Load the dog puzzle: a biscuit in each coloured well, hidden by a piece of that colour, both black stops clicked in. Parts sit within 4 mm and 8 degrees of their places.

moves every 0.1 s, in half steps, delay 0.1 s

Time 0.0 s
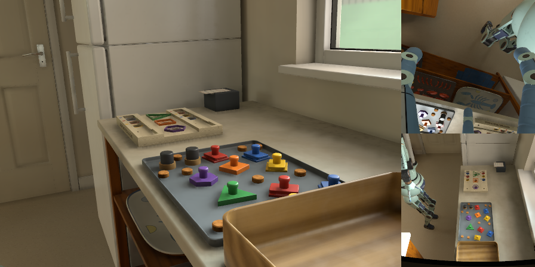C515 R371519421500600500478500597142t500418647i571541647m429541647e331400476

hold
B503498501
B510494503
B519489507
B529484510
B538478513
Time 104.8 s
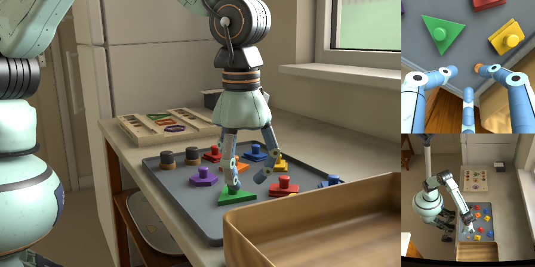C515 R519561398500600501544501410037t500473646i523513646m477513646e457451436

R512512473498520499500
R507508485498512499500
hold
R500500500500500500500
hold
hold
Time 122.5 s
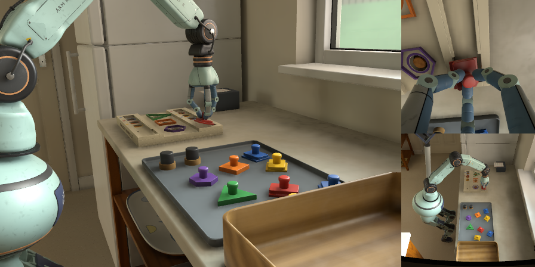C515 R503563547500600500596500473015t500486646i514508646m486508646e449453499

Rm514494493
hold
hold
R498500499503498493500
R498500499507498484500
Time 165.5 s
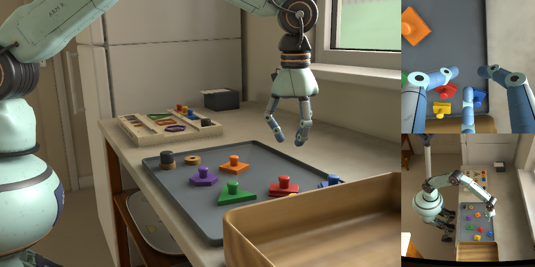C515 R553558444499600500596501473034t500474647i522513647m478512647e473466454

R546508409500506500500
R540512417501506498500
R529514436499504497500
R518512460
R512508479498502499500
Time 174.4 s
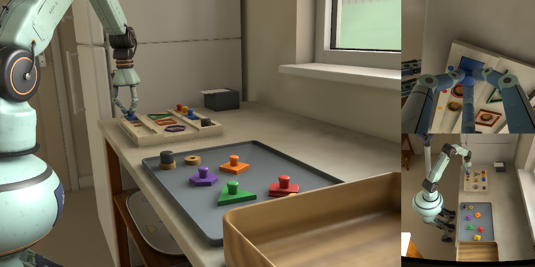C515 R435566588500600500598500519015t500486646i514508646m486509646e422452519

Rt500507496i491495495m510495495
Rt500500499i499500500m500500501
Rt500498500i502501500m498501500
Rt500496500i504502500m497502500
Rt500492500i506504500m494504499
Rt500491500i506504500m494504500
Rt500495500i503502500m497502500
R500500500m499500500
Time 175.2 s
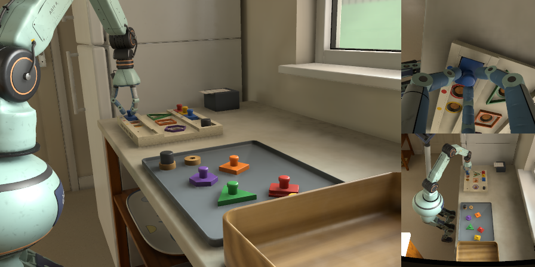C515 R435566588500600500598500519031t500476646i520512646m479513646e422452519

R500494500m501499500
R500484500
R506470492t500499500i502501500m499500500
R515460476
R530464452500498500500
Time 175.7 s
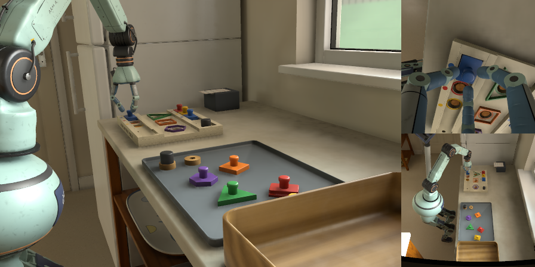C515 R436561587500600500598500519032t500476646i521512646m479512646e422448516

R545476428500496500500t500499500
R555488413500496500500
R556496409498496499500
R560500406498496499500
R559502408497496501500
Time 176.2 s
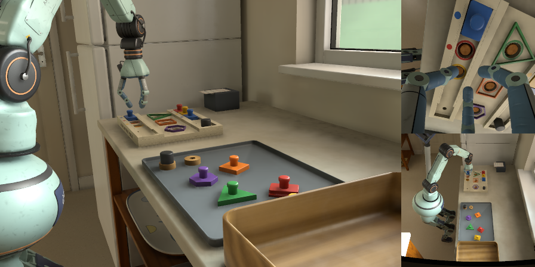C515 R449557566500600501598500522035t500475647i522513646m478512646e426440500

R557500407497496501500
R556500409500496500500
R557500407500496500500
R559500408498496499500
R560500406498496499500
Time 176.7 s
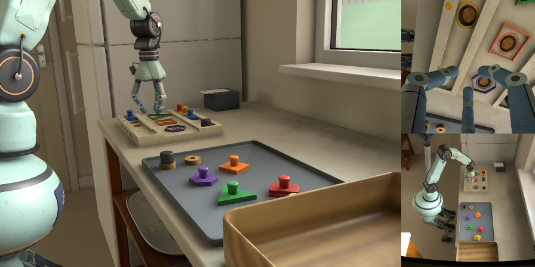C515 R465557541499600501597501526035t500475647i522513646m478512646e429435488

R559500408498496499500
R557502407498496499500
R558500410498496499500
R558500410498496499500
R558502410498496499500
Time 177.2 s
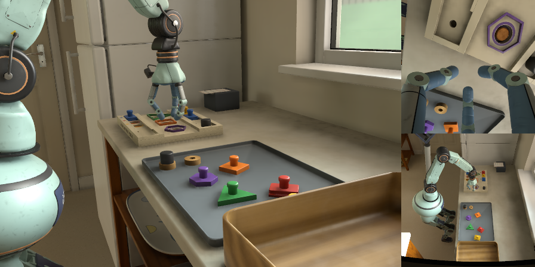C515 R482557516499600501596500530035t500475647i522513646m478512646e432434479

R559502408498496499500
R559500408498496499500
R556500409500496500500
R559500408500496500500
R558502410498496499500
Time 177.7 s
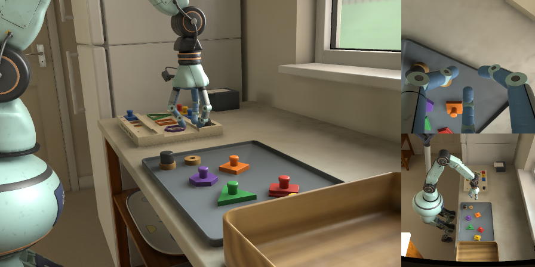C515 R498557491499600501594501533035t500475647i522513646m478512646e438436472

R558502410498496499500
R558500410499496497500
R558500410499496497500
R559500408498496499500
R558502410498496499500
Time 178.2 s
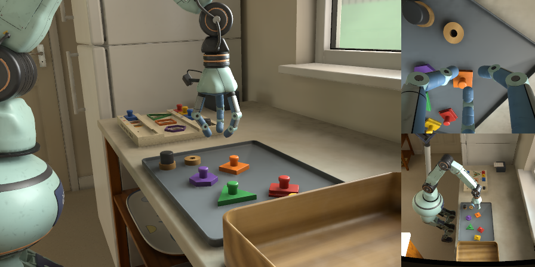C515 R514557466500600501593500537035t500475647i522513646m478512646e448441464

R558502410498496499500
R558500410498496499500
R558502410498496499500
R560506406498496499500
R555510413501496498500
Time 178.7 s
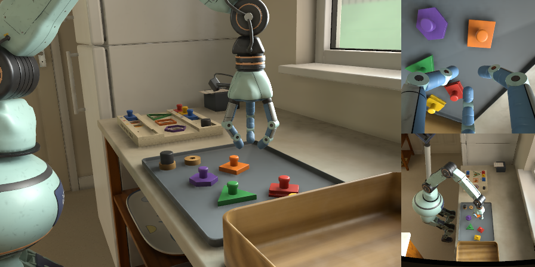C515 R530558441499600500591501541035t500475647i522513646m478512646e460450454

R547512425501496498500
R534512443498496499500
R523510464
R513506482
hold
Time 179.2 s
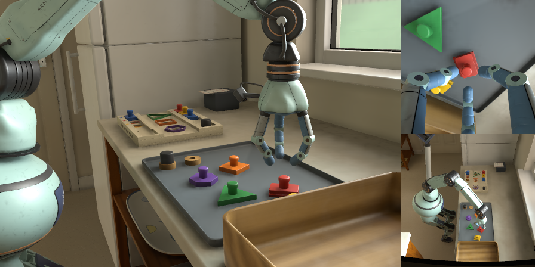C515 R540561425499600500590500544035t500475647i522513646m478512646e467459447

hold
hold
R500508500
R498518499
R497532501
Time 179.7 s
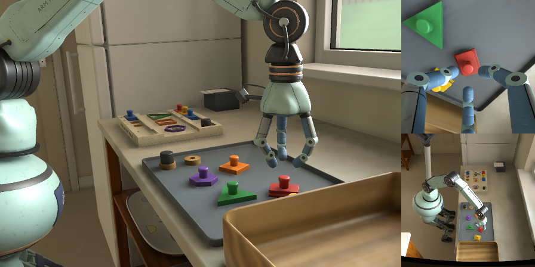C515 R540562424500600500590500544035t500475647i522513646m478512646e467459446

R499540502t500505500i496498500m504498500
R500536500
R500524500t500505500m504498500
R500510500t500505500i496497500m504498500
Rt500505500m504498500
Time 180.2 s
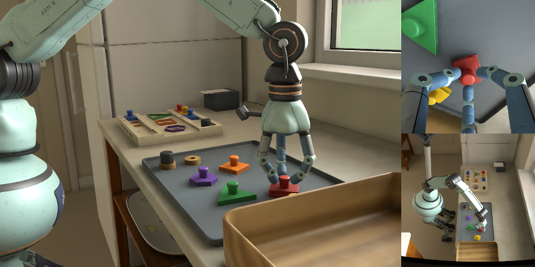C515 R540570425500600500590500544026t500480646i519511646m482511646e469462446

Rt500505500i496497500m504498500
Rt500505500i496498500m504498500
Rt500499500i496498500m500499500
Rt500501499i499499499m502498499
Rt500507496i492495495m509494495
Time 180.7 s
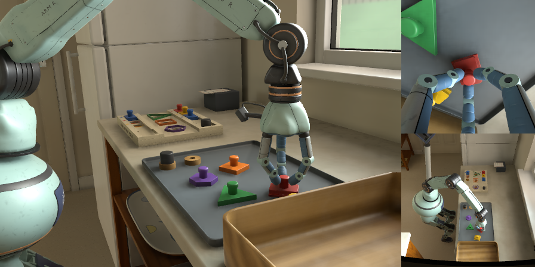C515 R540570425500600500590500543019t500483647i515509647m484509647e469462446

R500490500t500513494i487492492m516491491
R499476502i488493493m514492492
R497452503t500511495
R491436509500502500500
R474442532500508500500
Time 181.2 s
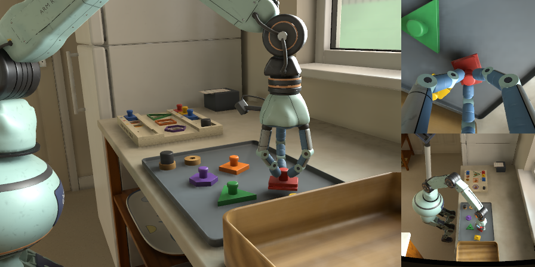C515 R540563425500600500590500543016t500485646i514508646m486508646e466458447

R457456557500514500500
R444474576500518500500t500511495i487493493m514492493
R435486585500522500500i486492493m514491492
R432496588501522503500t500512494i485492492m515491491
R432498588501522503500t500514493i484491490m517490489
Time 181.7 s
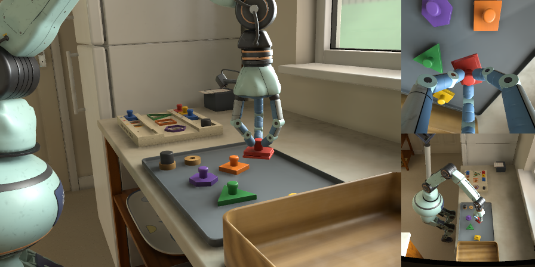C515 R526554443501600500596500529015t500485646i514508646m486508646e453444458

R433500586502522501500i483490490m518489489
R434500584500520500500
R433500586500520500500
R435498587502522501500
R435498587501522503500
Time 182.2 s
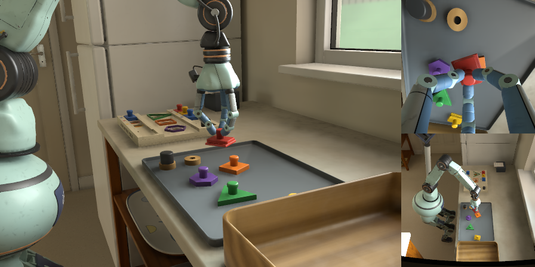C515 R508554466501600500600499509015t500485646i514508646m486508646e439435466

R435500585501522503500
R432500588502522501500
R433500586502522501500
R432500588500522500500
R435500585500520500500
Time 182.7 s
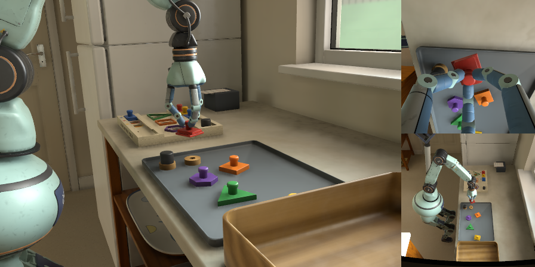C515 R489554490500600500599500488015t500485646i514508646m486508646e429431471

R435500585502520501500
R435500585502522501500
R435498587502522501500
R435500585502522501500
R439504582502520501500
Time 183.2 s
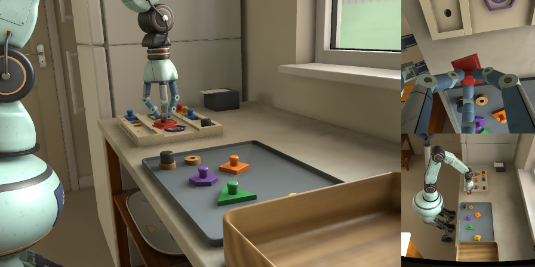C515 R471554513501600499595499469015t500485646i514508646m486508646e423430475

R446510576501518503500
R458524560501516503500
R471534540502512501500
R485534519
R496526505t500512494i485492492m515491492
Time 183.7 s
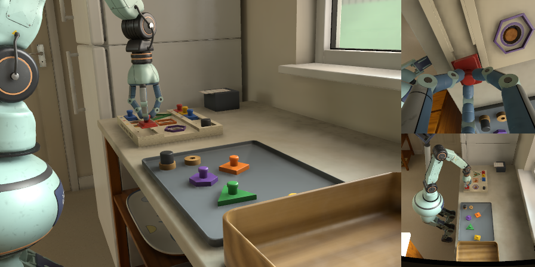C515 R459560529500600499590500456015t500485646i514508646m486508646e425432483

R500516500t500511495i487493493m513492493
Rt500510496i488493494m512493494
Rt500510495m512492493
hold
hold
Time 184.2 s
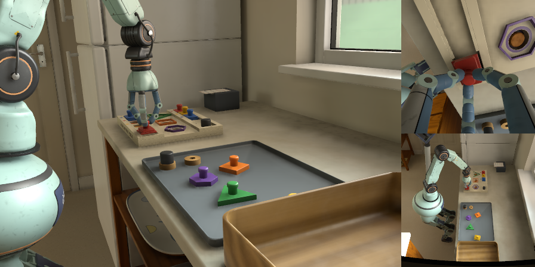C515 R458563529500600500590500456015t500485646i514508646m486508646e426433484

R504500502
R505500502
R504506502
R501512498
R501516498
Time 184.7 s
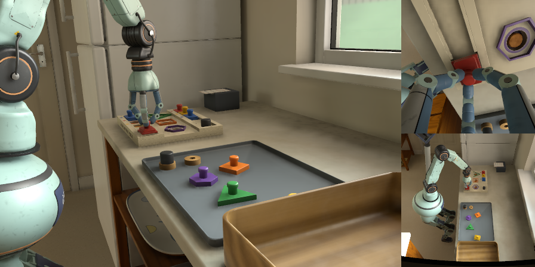C515 R459564529500600500590500456015t500485646i514508646m486508646e427434485

R500516500
hold
hold
R495502511t500512494i485491491m515491491
R491502525t500513493i483490490m517490490
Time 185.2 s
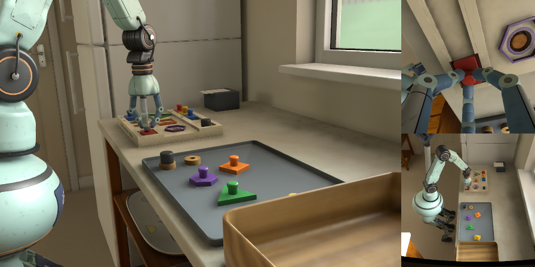C515 R459566529500600500590500456015t500486646i514508646m486508646e428434487

R482502545t500514493i482490489m518489489
R475502561
R471502575
R467502582
R467502584
